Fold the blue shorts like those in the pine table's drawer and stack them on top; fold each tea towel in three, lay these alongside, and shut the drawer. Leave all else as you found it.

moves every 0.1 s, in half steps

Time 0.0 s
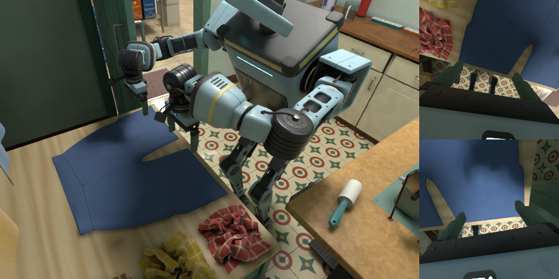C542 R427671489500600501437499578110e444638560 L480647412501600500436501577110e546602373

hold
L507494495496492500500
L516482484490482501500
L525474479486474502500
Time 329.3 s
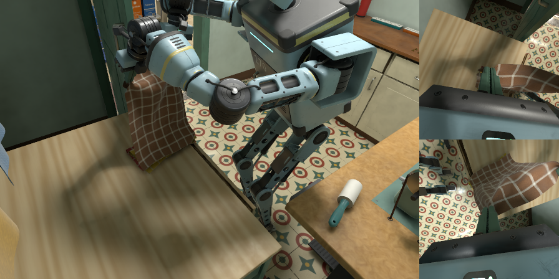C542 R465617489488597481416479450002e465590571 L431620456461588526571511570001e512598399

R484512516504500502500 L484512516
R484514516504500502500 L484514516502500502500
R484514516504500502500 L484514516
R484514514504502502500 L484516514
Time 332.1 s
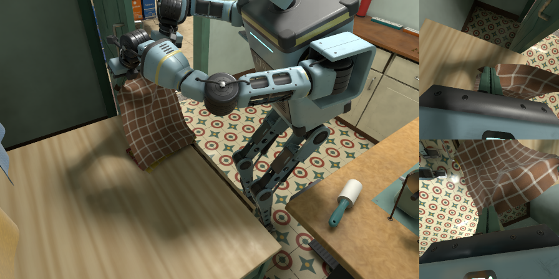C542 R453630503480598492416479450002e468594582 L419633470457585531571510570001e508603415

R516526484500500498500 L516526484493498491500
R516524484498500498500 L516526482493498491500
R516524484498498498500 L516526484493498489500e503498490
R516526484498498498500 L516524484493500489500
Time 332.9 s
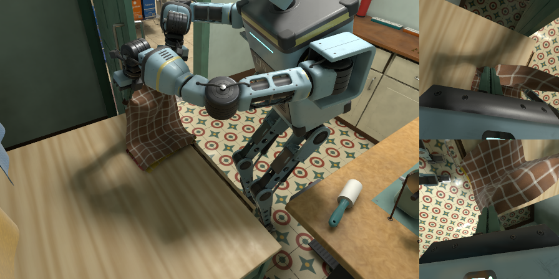C542 R460641496484598490416481450002e467600577 L426644463470593521571507570001e508605412

R521524478496500496500 L521524476493500491500
R521522478496500496500 L523522478493500491500
R523524478496498496500 L522524480493498489500
R523522478496498496500 L521524478493498489500
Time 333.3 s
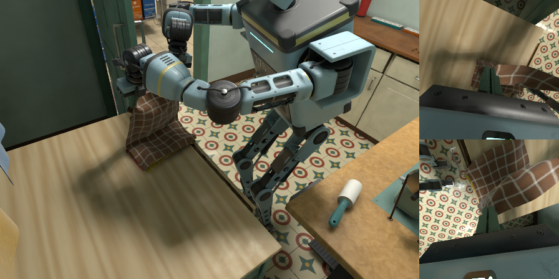C542 R465646491487598488415482450002e466603574 L431649458476596517571505570001e510607410

R521522478 L521524478495500491500
R521524478496500496500 L521524478495500491500
R521524478496500496500 L521522478493500491500
R521522478496498496500 L521522478493498491500
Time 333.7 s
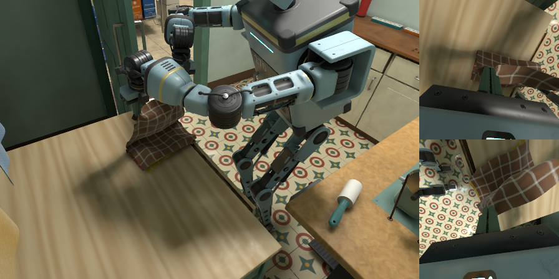C542 R470651486490598485415484450002e466606570 L436654453483598512571504570001e511609407

R521522478 L521522478493498491500
R521522478496500498500 L521522478495500491500
R521522478496500496500 L520522480495500493500
R520520480 L520522480495500493500
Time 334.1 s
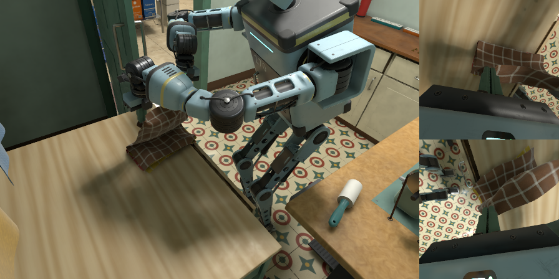C542 R473655482492598483415485450002e466610566 L439658449488599509571503570001e512611405

R520520480498500498500 L521522478497500494500
R521520478496498498500 L521522478497500494500
R521522478496498496500 L521522478495500493500
R520522480 L520522480495500493500
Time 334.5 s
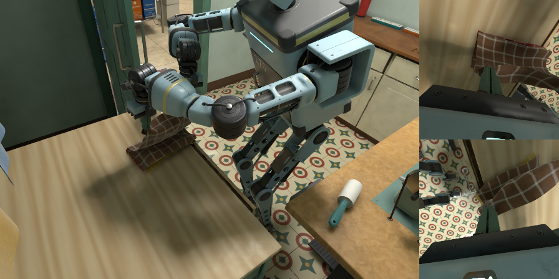C542 R478660477495598481415486450002e466614563 L445663444493600505571502570001e514613402

R520522480498500496500 L521522478495500493500
R520520480496500496500 L521522476495500493500
R521520478 L521520478497500494500
R518520480496500498500 L518520482497498494500
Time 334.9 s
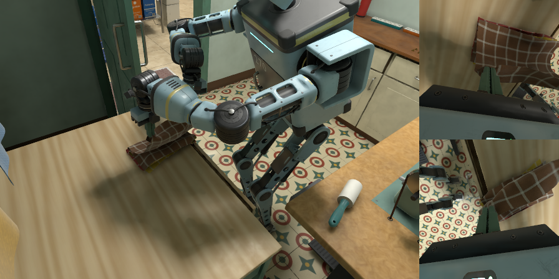C542 R483665473497598480414487450002e466617559 L449668440498600502571500570001e516615399

R512512487 L512512487
L504504496498500498500
hold
hold
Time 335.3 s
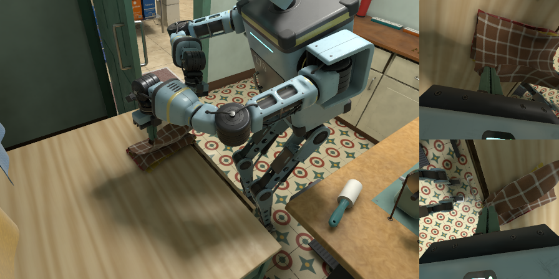C542 R484666471498598479414487450002e467619557 L451669438500600500571500570001e516616398

hold
hold
R509502495502498500500 L509500491496500498500
R513506489e496496481 L514504483494500495500
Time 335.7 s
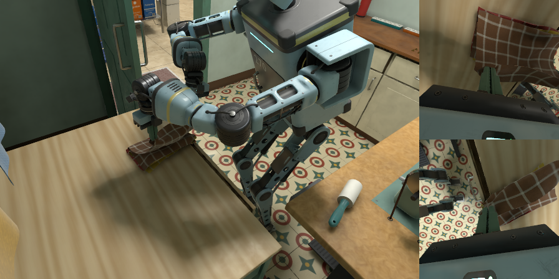C542 R485666471498598479415488449002e467619557 L452669437501600499571500570001e517616398

R507516495508500503500 L507514489498500498500e503500492
R495524506512500503500 L498524502502500502500
R488530513513500506500 L491526509504500504500
R486534515513502506500 L491530511504500502500
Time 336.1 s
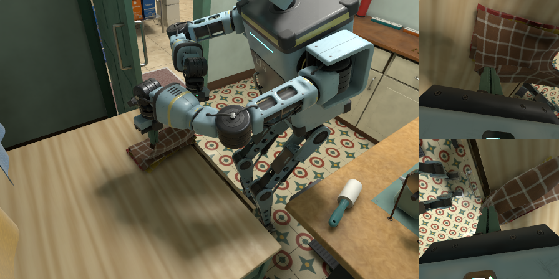C542 R484672472495599487415489449002e466619553 L451674437500600500571500570001e517617397

R486532513513502508500 L491528509506500505500
R486530513513502508500 L491528509506500505500
R484526516513502506500 L486522513504500504500
R482518520510500503500 L482516520504500504500
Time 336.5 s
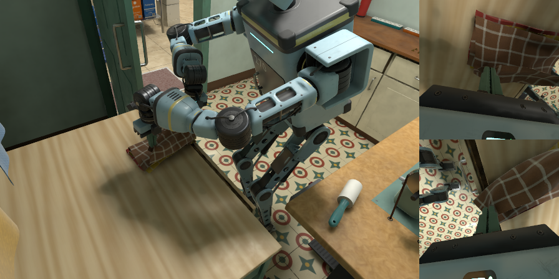C542 R482677474491599496414490449002e467620551 L449679439497600503571500570001e517620399

R479516522508500503500 L482514520504500504500
R479516522508500503500 L482514520506500505500
R479516522508500501500 L482514520506500505500
R477516522508502501500 L482514518504500504500
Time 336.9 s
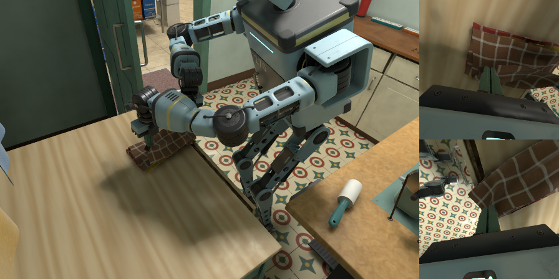C542 R476681480489599502415492449002e467620553 L445683444494600507571500570001e516622404

R479518522506502503500 L482514520504500504500
R480518520506500503500 L480514520504500504500
R480516520508500503500 L482514520504500504500
R480514520508500503500 L482512518504500504500
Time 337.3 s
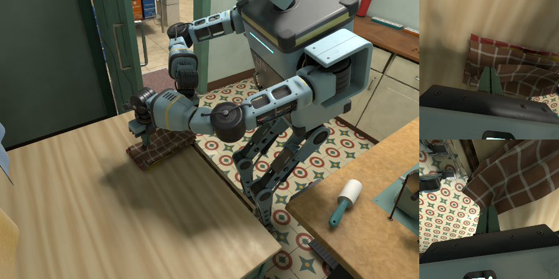C542 R472685484487599508414493449002e467620555 L441686448491599509572500570001e514623409

R488508513 L489508511
R495504506502500500500
hold
hold
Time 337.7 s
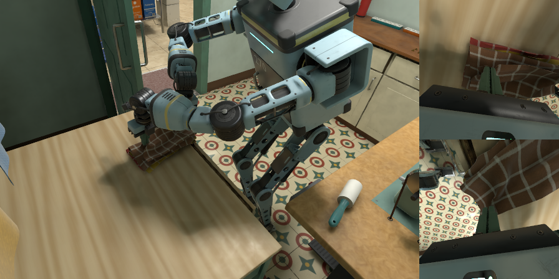C542 R471686485487599509414493449002e467620556 L440686449490599510572500570001e514623411

hold
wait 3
R495504506510496503500 L496506502502498502500
R491510509519492506500 L492512503504498504500
R489514511523488509500 L489516505506500505500
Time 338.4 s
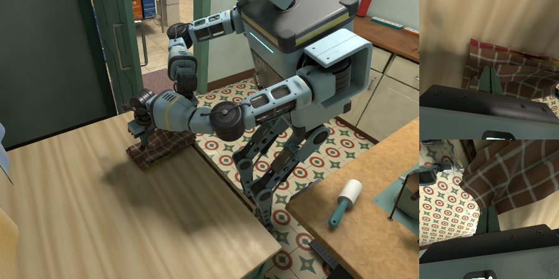C542 R470687486484598515416495446002e467620553 L439688450489599511571500570001e514624411

R486512513525488509500 L487514505506500505500
R488512513525488509500 L487514505506498505500
R489512511521490508500 L487512505504498504500
R493508507513494506500 L492508501502500502500
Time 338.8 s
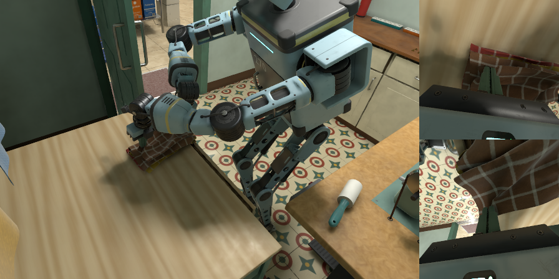C542 R467690489476592530421500438002e467620546 L436690450485598514571500571001e514626413

hold
hold
hold
R500500500500500500512 L498500498500500500513
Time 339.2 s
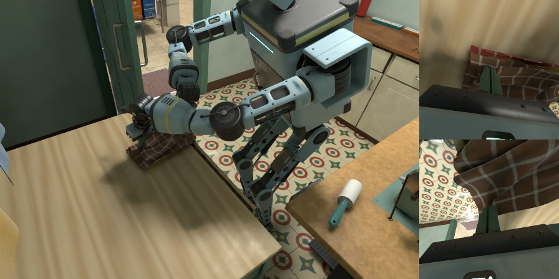C542 R467690489475591532422500438003e467620545 L436691451485598515571500570003e514626413

R500500500500500500522 L496500496500500500525
L494500495
R500500500500500500511 L494500495500500500513
L494500495
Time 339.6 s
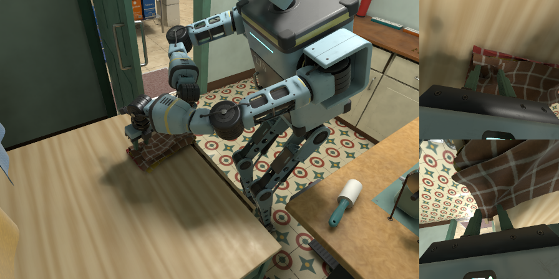C542 R467690489475591532422500438034e467620545 L435691449485598515571500570037e514625414

L496500496
hold
L498500500
hold
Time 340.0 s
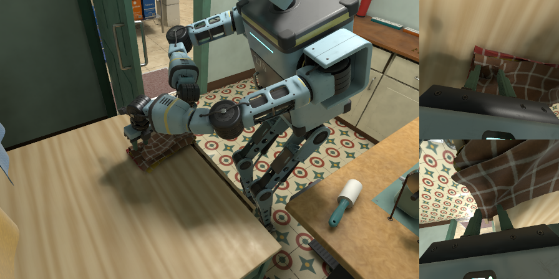C542 R467690489475591532422500438034e467620545 L434691449485598515571500571037e514625414

hold
hold
R502482498 L500482498
R504466496 L500466498
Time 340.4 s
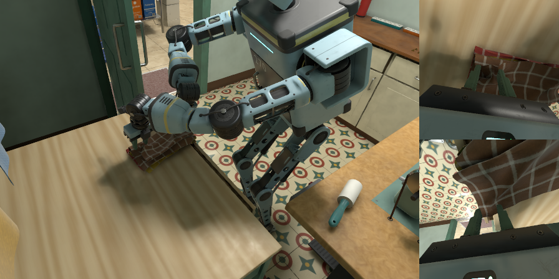C542 R467687489475591532422500438034e467620545 L434688449485598515571500571037e514625414

R505458494e492474497 L500458500
R505460494e492474497 L504460498
R505462494494508497500e491470505 L516460486500494500500e507486459
R509464495487518492500e490466515 L529464471500488500500e517490438
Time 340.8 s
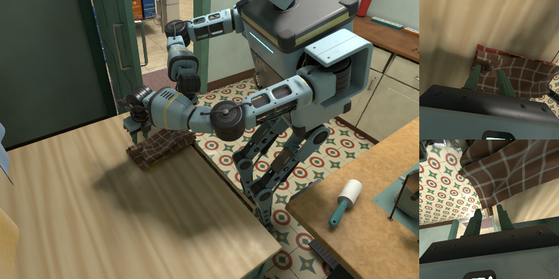C542 R468679488477593530419499441034e465614545 L436680447485598514569500573037e514621408

R511464495483522492500e491472523 L536464464500486500500
R511464495483522492500 L538464464500484498500
R511466495483522492500 L538464466500484498500
R509464495483524492500 L536464466502484500500
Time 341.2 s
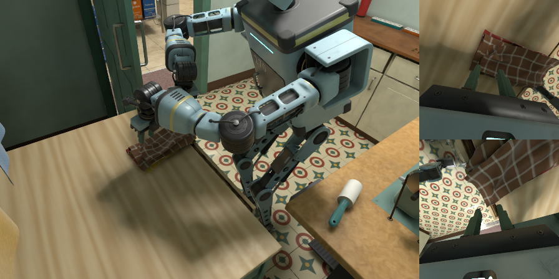C542 R471671487487597520410497456034e464610550 L445672440483598512560500580037e519620395

R509466495483524492500 L536464466502486500500
R509464495483522492500 L538464464500486498500
R509464495483522492500 L538464466500486498500
R509464495483522492500 L536464466500484500500
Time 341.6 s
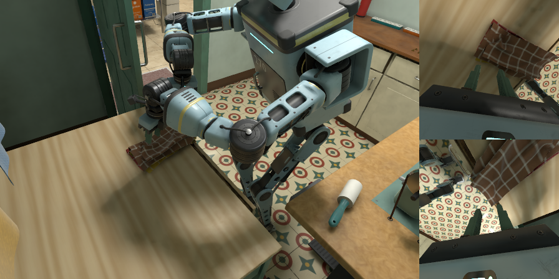C542 R473663485495600509404498472034e464609556 L453664432482598511551500586037e525619385

R511466493483522492500 L536464464500484500500
R509466495485520492500 L534466466500486500500
R504478496491514495500 L523480478500492498500
hold
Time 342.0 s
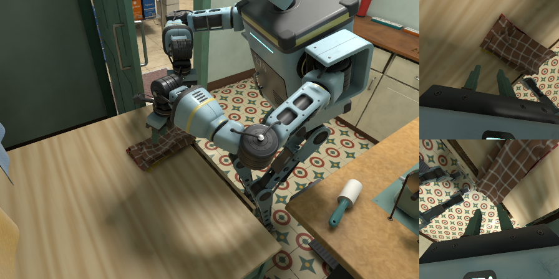C542 R474658484500600500401500483034e464608561 L459658427481598509543500590037e531617378

L500500500
hold
hold
B494499504
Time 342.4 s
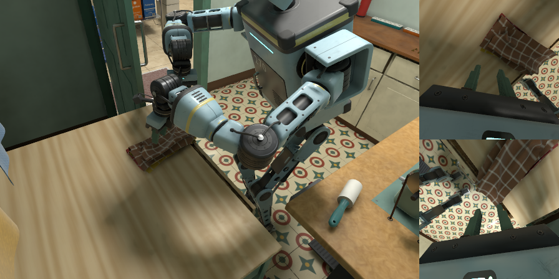C542 R474658484500600500401500484034e464608561 L459658426481598509543500590037e531617378

B483498512
B470497520
B459496527
B450495534
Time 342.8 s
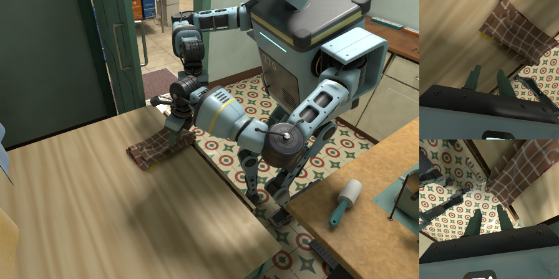C542 R485658484501600500402501479034e471608559 L472659425481598508539499592037e547617380

B443493539
B438492542
B435492544
B435492544
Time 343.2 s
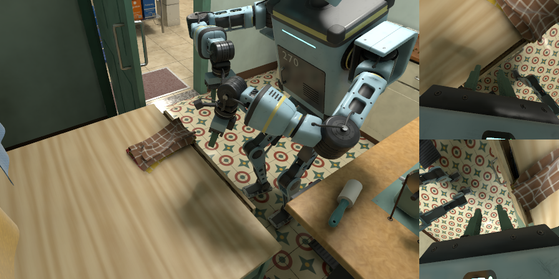C542 R510658485500600500406500467034e487608558 L505658425480598506527500596037e585617389

B437492543
B442493540
B449494535
B458495529
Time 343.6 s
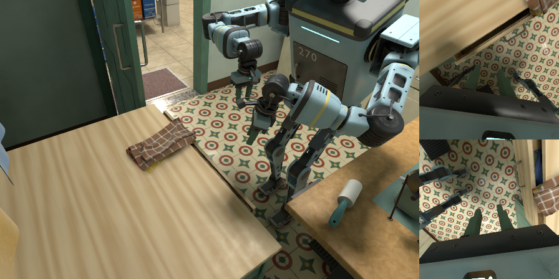C542 R537658489500600500411500455034e503608558 L540658429479598503514500599037e620617403

B468497522
B480498514
hold
hold
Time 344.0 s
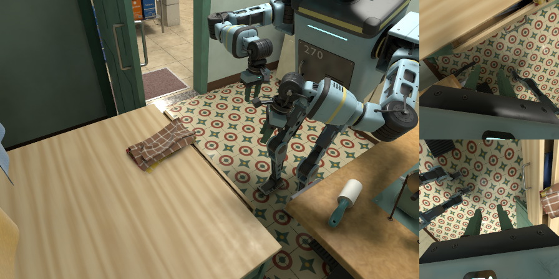C542 R544658491500600500412500452034e509608559 L549658431479598502511500599037e633617409

hold
hold
hold
hold
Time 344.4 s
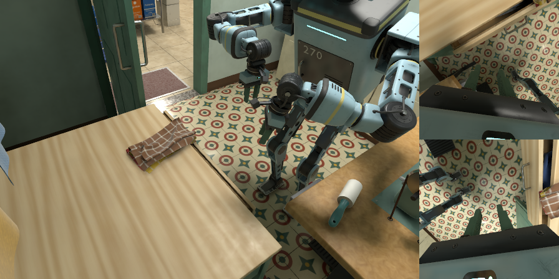C542 R544658490500600500412500452034e509608559 L548658431479598503511500599037e633617409

hold
hold
R487528492492500513512 L521494492502508502500
R474554485485498526500 L544486487503516506500
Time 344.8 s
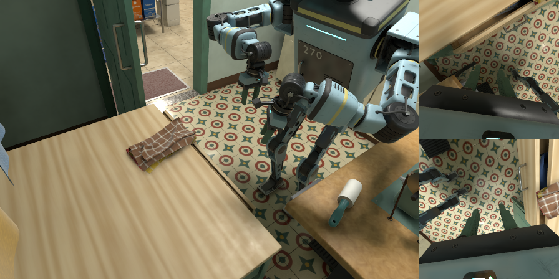C542 R542662489494600497413493452046e509609559 L551657430478598504515499599037e634617408

R470564482480496530500 L554484482503520506500
R470562480480498532500 L552484482503520506500
R468564482480498532500 L550484484503520506500
R470564482480498532500 L550484484503520506500
